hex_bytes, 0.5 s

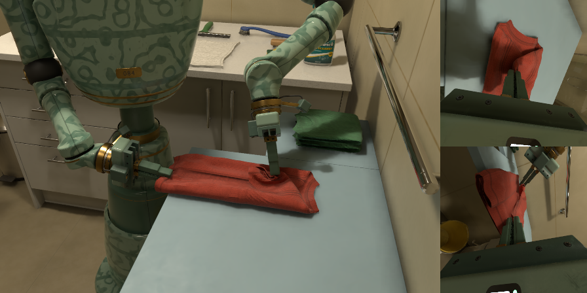R -118 521 660, 96 17 -21, 15 -98 -10, 3. L 122 503 658, 13 80 -59, -16 -57 -81, 3. Base. Camera 539, 0 56 83, 100 0 0

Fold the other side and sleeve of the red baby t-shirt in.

8097FC8018037F87EBFFF8017E981E7F380B805F3B800800800
